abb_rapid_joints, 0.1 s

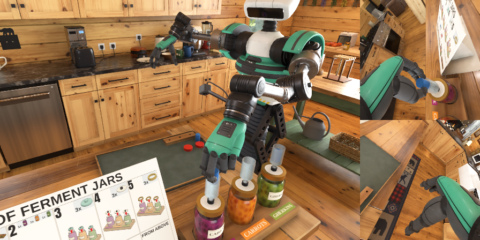R joints 93 64 -72 121 -110 88 -122, 432 -214 1271, -1 -1 -100, 100 -7 0, 96, tips 15 -12 123, 21 106 124, 4 106 125, -13 107 122, -28 104 102. L joints 70 28 -19 41 20 -73 13, 660 450 1178, 1 0 -100, -91 -40 -1, 16, tips 15 -30 124, 24 -61 125, 6 -62 125, -10 -43 56, -22 -42 51. Torso joints 420. Base. Camera 966 781 1547, -47 -75 -46, -85 53 1
T_ROB_R: MoveAbsJ [92.8,64.5,-72.5,121.2,-110.1,88.5,-121.6], vmax, fine, tool0;
T_ROB_R: g_MoveTo 96.0;
T_ROB_R: Set_thumb [15.0,-12.1,123.1];
T_ROB_R: Set_index [21.1,105.7,124.2];
T_ROB_R: Set_middle [4.0,106.3,125.3];
T_ROB_R: Set_ring [-12.5,106.7,121.6];
T_ROB_R: Set_little [-28.1,104.4,102.2];
T_ROB_L: MoveAbsJ [69.9,28.2,-18.5,41.0,20.3,-73.0,13.2], vmax, fine, tool0;
T_ROB_L: g_MoveTo 16.2;
T_ROB_L: Set_thumb [15.0,-30.3,124.1];
T_ROB_L: Set_index [24.0,-61.4,125.1];
T_ROB_L: Set_middle [6.1,-61.6,125.0];
T_ROB_L: Set_ring [-9.8,-43.1,55.8];
T_ROB_L: Set_little [-21.7,-41.6,50.9];
Set_torso [420.1];
Set_base [0.0,0.0,0.0];

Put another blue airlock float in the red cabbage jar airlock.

T_ROB_R: Set_thumb [14.9,-12.0,123.1];
T_ROB_L: MoveAbsJ [70.0,28.1,-18.5,40.9,20.3,-72.9,13.2], vmax, fine, tool0;
T_ROB_L: g_MoveTo 1.6;
T_ROB_L: Set_thumb [15.4,-38.1,122.2];
T_ROB_L: Set_index [23.0,-57.1,123.7];
T_ROB_L: Set_middle [5.9,-57.6,123.6];
T_ROB_L: Set_ring [-9.9,-43.4,55.6];
T_ROB_L: Set_little [-20.9,-40.8,51.7];
Set_base [-0.1,0.1,0.0];
